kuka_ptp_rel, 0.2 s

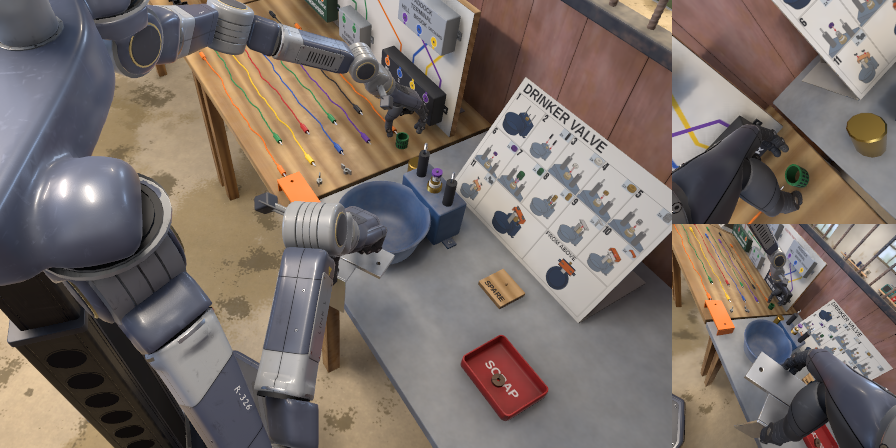R joints 57 51 -95 127 42 -74 20, 365 -65 233, 0 0 -100, 71 71 0, 83, tips 16 -2 125, 24 96 126, 6 96 126, -10 43 56, -22 42 51. L joints 48 63 -99 41 79 -27 -1, 637 399 53, 0 0 -100, -100 -2 0, 58, tips 15 -12 125, 24 -84 126, 6 -86 126, -10 -40 66, -21 -39 60. Torso joints 720. Base. Camera 215 -581 978, 15 61 -78, 97 -25 -1

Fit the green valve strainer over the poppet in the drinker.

R: GRIP(68.1)
L: PTP_REL {A1 -0.76, A2 -0.82, A3 0.22, A4 -1.45, A5 -0.02, A6 0.60, A7 -0.76}
L: GRIP(50.1)
L: SET_thumb({thumb_x 0.0, thumb_y 2.9, thumb_z 0.0})
L: SET_index({index_x 0.0, index_y 0.2, index_z 0.0})
L: SET_middle({middle_x 0.0, middle_y 1.4, middle_z 0.0})
